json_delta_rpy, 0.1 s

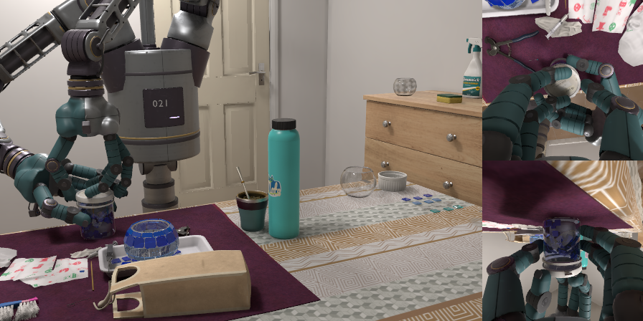R 697 -330 63, 64 65 -41, -71 71 0, 76, tips 0 -55 232, 37 49 235, 0 50 235, -37 80 235. L 702 -330 122, 0 -1 -100, -16 -99 2, 88, tips 0 57 232, 37 7 219, 0 -60 235, -37 8 218. Camera 1967 -456 473, -90 37 -23, 39 92 -2

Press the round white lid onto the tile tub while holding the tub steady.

{"right": {"grip": 0.31}, "left": {"grip": 0.36}}
